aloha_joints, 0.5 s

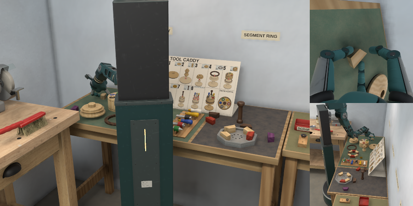R joints -28 22 72 16 -58 82, 600 233 34, 68 -14 -72, 18 -92 34, 45, tips 0 -32 152, 26 15 152, -26 15 152. Torso joints 710. Base. Camera -1546 22 760, 94 -4 -35, -5 -100 -2
[-0.491, 0.387, 1.250, 0.285, -1.004, 1.434, 0.31, 0.000, -0.032, 0.152, 0.026, 0.015, 0.152, -0.026, 0.015, 0.152, 0.710, 0.000, 0.000, 0.000]

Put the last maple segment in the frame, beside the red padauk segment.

[-0.491, 0.387, 1.250, 0.286, -1.005, 1.434, 0.17, 0.000, -0.022, 0.153, 0.019, 0.011, 0.152, -0.019, 0.012, 0.152, 0.710, 0.000, 0.000, 0.000]
